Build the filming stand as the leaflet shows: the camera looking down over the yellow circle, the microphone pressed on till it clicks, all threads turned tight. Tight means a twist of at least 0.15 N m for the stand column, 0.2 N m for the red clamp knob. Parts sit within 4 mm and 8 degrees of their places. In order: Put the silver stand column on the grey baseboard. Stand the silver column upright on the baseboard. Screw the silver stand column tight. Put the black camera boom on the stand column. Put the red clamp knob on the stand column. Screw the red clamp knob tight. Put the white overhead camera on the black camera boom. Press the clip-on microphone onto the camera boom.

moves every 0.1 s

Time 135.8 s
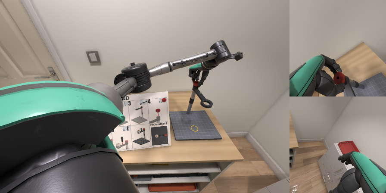C538 R614551230500600500578500562096t515488623i521606624m504606625r487607622l472604602e580529134 L568580386499600500499500400027t515475624i524434625m506432625r490460561l479460555e487547343 E552536

L500499500499557499500m500509497r500499497l500500498
L500500500499557499500r500499497l500500498
L500500500499557499500t501480494l500499498
L500500500499557499500
L500500501499556499500r500499499l500499499
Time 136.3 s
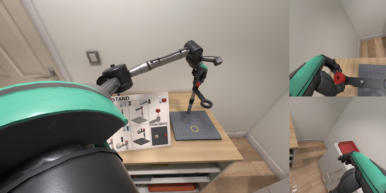C538 R614551230500600500578500562096t515488623i521606624m504606625r487607622l472604602e580528134 L568581385499600500416499446026t516474624i524434625m506432625r490459557l478459552e469549347 E552536

L500500501499554499500
L500500501499554499500
L500499501498555499500t499480494r499499499
L501500500498549498500
L501500500499540499500
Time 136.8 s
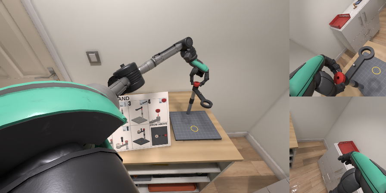C538 R614551230501600500578500562096t515488623i521606624m504606625r487607622l472604602e580528134 L567581386500600500403500525026t516474624i524434625m506432625r490458556l478459551e480548345 E552536

L501499499500524499500
L501499499500511500500
hold
hold
L501499500499502500500t499484496i499507498m500507498
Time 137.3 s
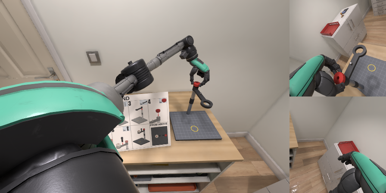C538 R614551230501600500578500562096t515488623i521606624m504606625r487607622l472604602e580528134 L567581385500600500411500546026t516474624i524434625m506432625r490458556l478459551e488545343 E552536

L501500500499501500500t500494499i500503499m500503499
L501500500500489500500t500501500i500499500m500499500e483505506
Re500499501 L501500500501473501500t500501500
L500500501500458501500t500500499i500498500m500498500
L500500501500449500500t500501500i500497500m500497500
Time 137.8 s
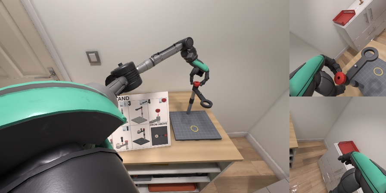C538 R614551230500600500578500562096t515488623i521606624m504606625r487607622l472604602e580528134 L567580386499600500400499508031t515477624i524432625m506431625r490458556l478459551e477547346 E552536

L500500500500445499500t501502500i500496500m500496500
L501499498501445499500e479506501
L501499499501444499500t500501500i499498500m500499500r500501502l500501502
L501499500500442500500r500502506l500501503
L501499501500441500500l501503504
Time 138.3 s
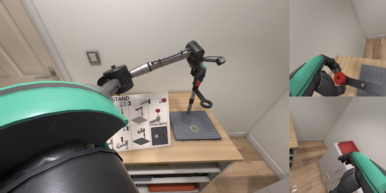C538 R614551230500600500578500562096t515488623i521606624m504606625r487607622l472604602e580528134 L568581386500600499438500421037t516479625i524428625m506427625r490460560l478460554e469550347 E552536

L501499500500441500500l501501505
L500500499500441501500r500500502e545493492
L500500499500441502500r500500502l500499503
L500499500500441502500r500500502l500500502
L500500499500442502500r500500502
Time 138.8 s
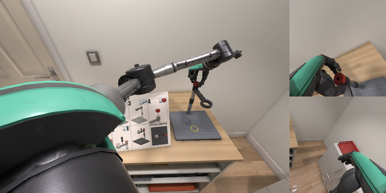C538 R614551230501600500578500562096t515488623i521606624m504606625r487607622l472604602e580528134 L568581386501600500534499406037t516479625i523428625m506428625r490460564l478461559e491548342 E552536

L500499498500448502500r500500502
L500499497500458502500
L499500497500473501500
L499500498500488501500
hold
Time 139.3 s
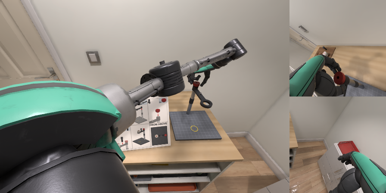C538 R614551230500600500578500562096t515488623i521606624m504606625r487607622l472604602e580528134 L568580386500600500576500435037t516479625i523428625m506428625r490460566l478461559e512541329 E552536

hold
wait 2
Lt499498500i500501500m500501500
L499500499500502500500t499494500i500505500m500505500
Lm500505500
L499500500500503500500t500495500i500505500m500505500
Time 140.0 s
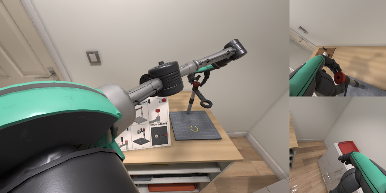C538 R614551230500600500578500562096t515488623i521606624m504606625r487607622l472604602e580528134 L567581386500600500575500434030t515476625i524431626m506431626r490460566l478461559e511542330 E552536

L500499500500504500500t500496499i500502499m500502499
L500500500500506500500t501489497i499505499m500505498r500500498l501500499
L501500500499516499500t501482495i499508498m500507497r500500497l501500497e479506516
L500499500499529499500t501481495i499509498m500508497
L499499501500542500500i499510498m499510497r500500497l501500497
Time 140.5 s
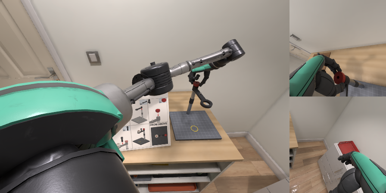C538 R614551230500600500578500562096t515488623i521606624m504606625r487607622l472604602e580529134 L568581386500600500558500418027t515474624i524432625m507431625r490460563l479461557e502544336 E552536

L499499501500550500500t501482495r500500497
L500499500500555499500l500499498e445506523
L500499500499556499500t501481495r500499497l500500498
L499500500499556499500
L499500501499556499500r500499497l500499498
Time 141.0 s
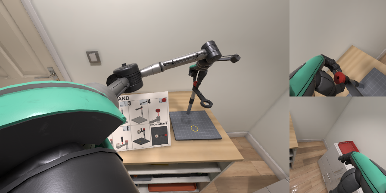C538 R614551230500600500578500562096t515488623i521606624m504606625r487607622l472604602e580529134 L568581385499600500469500405027t515474624i523433626m506432625r490460559l479460554e477548346 E552536

L500500501499556499500
L500500501499556499500
L500500501499556499500i499509497r500499499l500499499
L500500501499557499500
L500499501499556499500
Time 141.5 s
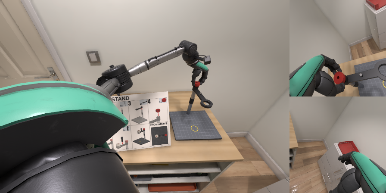C538 R614551230500600500578500562096t515488623i521606624m504606625r487607622l472604602e580529134 L567581385499600500404499472027t515474624i523433625m506432625r490458557l478458552e469549347 E552536

L500499501499555499500r500499499l500500499
L501499501499548499500
L501499500499538499500
L500499500499522499500
L500499500499509500500
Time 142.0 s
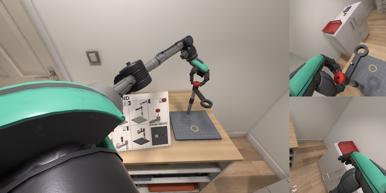C538 R614551230501600500578500562096t515488623i521606624m504606625r487607622l472604602e580529134 L567581386500600500409500542027t516474625i523432625m506432625r490458556l478458551e487545344 E552536

Lt499481494m501508497
hold
hold
hold
hold
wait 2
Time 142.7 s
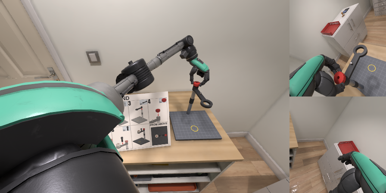C538 R614551230500600500578500562096t515488623i521606624m504606625r487607622l472604602e580529134 L567581386500600500411500545027t515474624i524433625m507432625r490458556l478458551e488544343 E552536

L500498500500502500500t499490498i499504499m500504499
Lt500501500i500501500m500501500
L501499500500490500500i500499500m500499500e484504505
Re499498499 L501499500501473500500t500501500i500499500m500498500
L499500500501458500500t500500499i500497500m500497500
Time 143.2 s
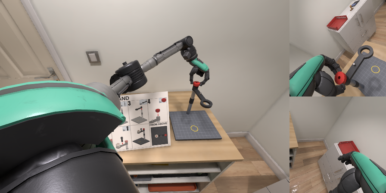C538 R614551230500600500578500562096t515488623i521606624m504606625r487607622l472604602e580529134 L567580386499600500403499524032t515477625i524431625m507430626r490458556l478458551e482546345 E552536

L499499499500450500500t500502500i500497500m500497500
L500500499500446500500t500502500
L501500499500445499500r500501502l501501502
L502499499500443499500r500501504l500501503
L502500500500442500500r500503505l501503504
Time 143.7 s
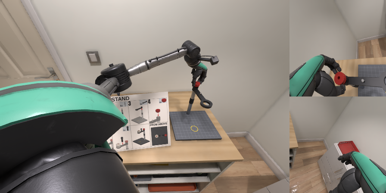C538 R614551230500600500578500562096t515488623i521606624m504606625r487607622l472604602e580529134 L568581386500600499424500435036t515479624i524428625m507428626r490459559l478460553e467548347 E552536

L501499500501441500500m499500500r500501506l501501505
L500499500501441501500e536496495
L500499500500441501500t500499500r500499503l500500503
L501499500500441501500r500500502
L501500499500441501500r500500502l500500502
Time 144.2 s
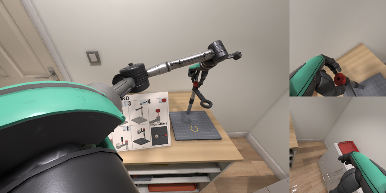C538 R614551230501600500578500562096t515488623i521606624m504606625r487607622l472604602e580529134 L568580386502600500516500401036t515479624i524428625m506428626r490460565l478461558e485547344 E552536

L500500499500442502500
L500500498499449502500
L499500498499458502500
L499500497500473501500
L499499498500488501500
